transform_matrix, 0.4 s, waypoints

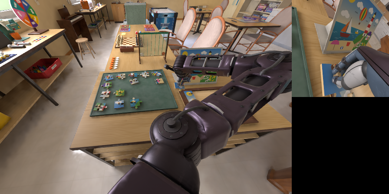R 140 -588 110, 1 1 -100, -24 -97 -1, 4, tips 12 29 104, 20 43 105, 5 48 105, -8 34 51, -18 34 46. Base. Head -60 48. Camera 88 -71 510, 34 -58 -74, -87 -50 0
matrix: 0.971 -0.239 0.006 0.140 -0.239 -0.971 0.005 -0.588 0.004 -0.006 -1.000 0.110; gripper: 0.004; thumb: 0.012 0.029 0.104; index: 0.020 0.043 0.105; middle: 0.005 0.048 0.105; ring: -0.008 0.034 0.051; little: -0.018 0.034 0.046
base: 0.000 0.000 0.000
head: -1.047 0.836

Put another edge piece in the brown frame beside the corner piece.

matrix: 0.527 -0.850 -0.001 0.070 -0.850 -0.527 0.000 -0.632 0.000 0.001 -1.000 0.107; gripper: 0.000; thumb: 0.013 0.035 0.103; index: 0.020 0.041 0.105; middle: 0.006 0.045 0.104
